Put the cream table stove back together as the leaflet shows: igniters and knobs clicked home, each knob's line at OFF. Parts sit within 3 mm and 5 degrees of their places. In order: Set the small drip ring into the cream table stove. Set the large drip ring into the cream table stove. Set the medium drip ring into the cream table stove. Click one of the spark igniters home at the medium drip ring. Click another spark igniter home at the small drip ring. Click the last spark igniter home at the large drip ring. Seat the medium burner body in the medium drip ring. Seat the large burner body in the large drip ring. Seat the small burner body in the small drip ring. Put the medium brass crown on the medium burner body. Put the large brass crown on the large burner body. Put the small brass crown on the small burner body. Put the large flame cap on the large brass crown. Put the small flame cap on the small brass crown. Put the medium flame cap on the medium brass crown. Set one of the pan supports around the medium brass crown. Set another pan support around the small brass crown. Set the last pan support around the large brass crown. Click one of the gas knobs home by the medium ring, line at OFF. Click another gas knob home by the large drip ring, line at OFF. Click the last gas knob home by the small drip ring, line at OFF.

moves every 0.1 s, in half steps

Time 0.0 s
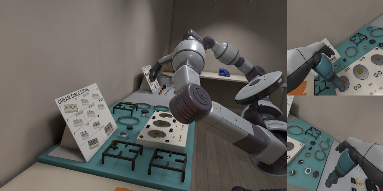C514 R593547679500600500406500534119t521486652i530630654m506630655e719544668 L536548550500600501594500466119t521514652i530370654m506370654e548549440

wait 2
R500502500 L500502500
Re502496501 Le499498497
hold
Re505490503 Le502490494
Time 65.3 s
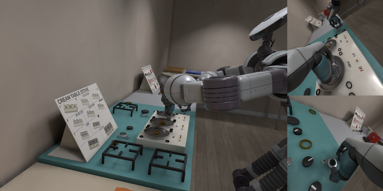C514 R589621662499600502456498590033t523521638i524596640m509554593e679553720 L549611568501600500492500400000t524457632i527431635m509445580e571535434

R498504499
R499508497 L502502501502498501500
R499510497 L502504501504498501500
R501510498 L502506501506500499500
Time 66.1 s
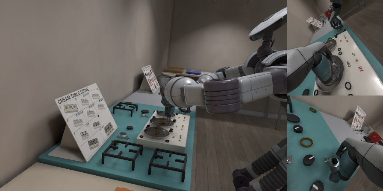C514 R589625661499600502456498590033t523521638i524596640m509554593e679554720 L549614568500600503492503400000t524457632i527431635m509445580e572537433

R500510500 L500510500
R500510500 L500510500
R500510500 L500512500
R499510502 L500512500
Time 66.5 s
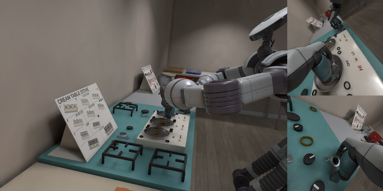C514 R589626661499600502456498590033t523521638i524596640m509554593e679555719 L549616568500600503492503400000t524457632i527431635m509445580e572538433

R499510502 L500510500
R500510500 L500512500
R500508500 L500516500
R500506500 L500518500
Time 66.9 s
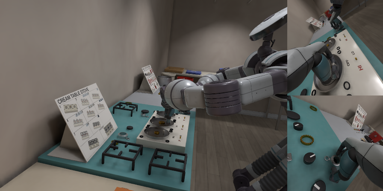C514 R589628661499600502456498590033t523521638i524596640m509554593e679556719 L549616568500600504492504400000t524457632i527431634m509445580e572539433

L500522500
L500524500
L500500500
hold
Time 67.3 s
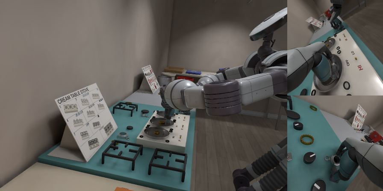C514 R589629661499600502456498590033t523521638i524596640m509554593e679556719 L549616568500600503492503400000t524458632i527431635m509445580e572539434

hold
hold
hold
hold
L500500500
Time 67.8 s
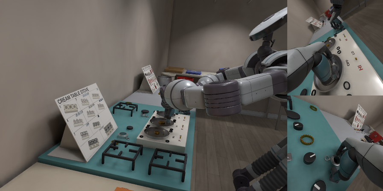C514 R589628661499600502456498590033t523521638i524596640m509554593e679556719 L549616568500600504492504400000t524458632i527432634m509445580e572539433

L500496500
hold
hold
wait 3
R500506500t501504495i501496495 L500500500t501495498i501505498
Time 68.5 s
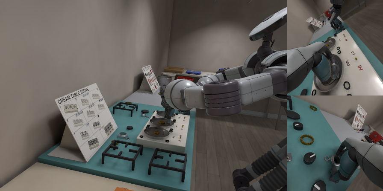C514 R589628661499600502456498590033t523521638i524595640m509554593e679556719 L549616568500600503492503400000t524458632i527431635m509445580e572539433

R500510500t501507495i501493495 L500502500t500500499i500501500
Rt501510496i501491496 Lt500501500i500499500
Rt500499501i500501500
Rt500501499i500498499m500500498 L500498500t500501500i500499499
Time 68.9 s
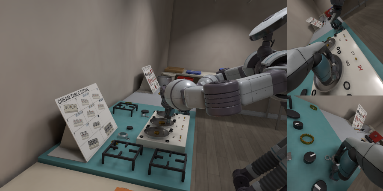C514 R589630661499600502456498590025t524527634i525590636m509554593e679556719 L549616568500600503492503400002t524459632i527430635m509445580e572539433

Rt501504498i501495497m500499496 L500492500i500499500
Rt501510497i502489497 L500480500t500505500i499495499m500500501
R500498500m500500496 L497468501t500502500i499495500m500501504
R500486500m500500496 L489454495t501504500i499493500m500501505
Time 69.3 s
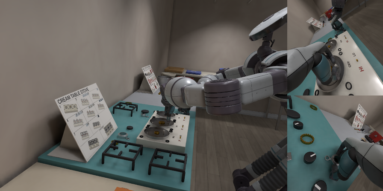C514 R589629661499600502456498590022t524528633i525587635m509553588e679556719 L549612568500600503492503400007t523463633i527425635m509446582e573538433

R499470494500498500500t501509498m500500496 L473450486t501505501i499492501m500500507e502474494
R490444479500490500500m500500496 L443462473498498499500t501509501i499491500m500500507e503478492
R480422455500478500500m500500496 L415482461498496499500t500510501i499490500m500500507e502492497
R466410426500464500500 L391498450498494499500t499511503i498489500m500500505e502502497
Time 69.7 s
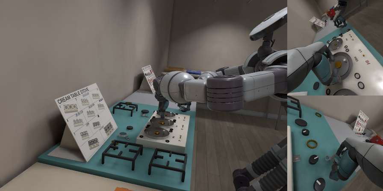C514 R587617656499600502447498585022t524528633i525588635m509554583e677554719 L536605562500600503494503400022t524472634i525414635m509446590e573535432

R456414402500454500500m500500496 L378502441t498511509i498489505e499504502
R449436387498446499500 L372504439500496500500t496511514i498492508m500500502e494506508
R448458382498444499500 L372504439499494502500t496508513i498495510e490508515
R449482383498442499500m500502499 L374518440499494502500t498501505i499497507e483512525
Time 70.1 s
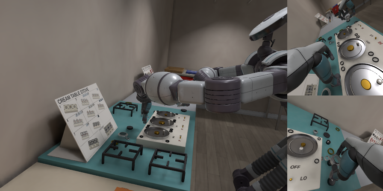C514 R576605633499600501420498560022t524528633i525588635m509554580e661554716 L510606550501600503498503400040t520485648i523403645m509446593e572536433

R448496382500442500500 L375534441499494502500t498499499i499496504
R448502382499442502500e424516462 L383552444t499499498
R447502379497442501500e424510462 L396560450499496502500t501501499
R448502382497442501500e426506459 L423550464498496503500
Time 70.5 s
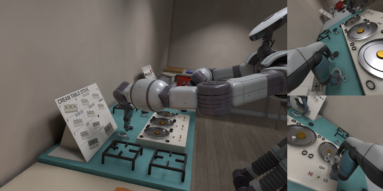C514 R566605609499600502403498523023t524528633i525588635m509555579e644557708 L487616540501600503500503400040t520483647i522400647m509446593e568542441

R448500382497442501500e427508455 L453534477t502501500
R449502383497442501500e428506453 L480516491
R448502382497442501500e429504449
R448502382496442499500e430502447 L500500500
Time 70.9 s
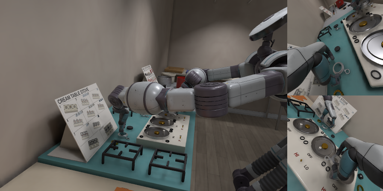C514 R555605585499600501402499483023t524528633i525588635m509555579e628558698 L483619538500600502501502400041t521484647i522400647m509446593e567544444

R446500381496442499500e429498441
R448504382496442499500e428496436
R446502381496442502500e427494430
R446502381496442502500e427492426
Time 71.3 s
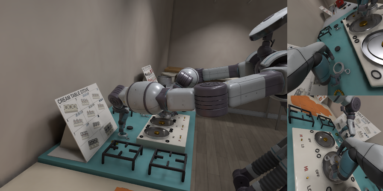C514 R544605561499600500416499445023t524528633i526588635m509555579e612557685 L483620538500600502501502400041t521484647i522400647m509446593e567544444

R448502382497442501500e427490419
R448500382496444499500e428486410
R448502385496446499500
R455508399497452501500
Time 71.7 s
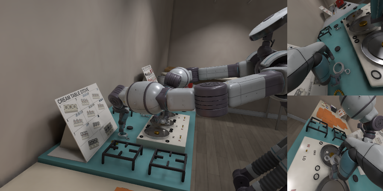C514 R534605538499600499444499417023t524528633i525588635m509555579e597554667 L483619538500600502501502400041t521484647i522400647m509446593e567544444

R465518420497462501500
R476522450497476501500
R485522475497488501500
R496516492
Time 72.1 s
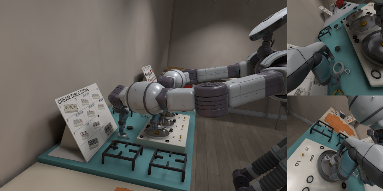C514 R529609529499600498457498410023t524528633i526588635m509555579e591555655 L483619538500600502501502400041t521484647i522400647m509446593e567544444

hold
hold
R499500502500500500500
hold
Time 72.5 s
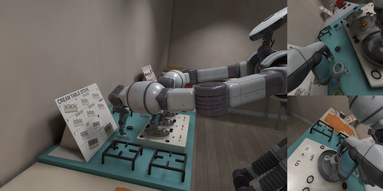C514 R529610529499600498457498410023t524528633i526588635m509555579e591556655 L483619538500600502501502400041t521484647i522400647m509446593e567544444

hold
hold
L500502500
R497502501500502500500 L500508500499500497500
R496504502 L500512500
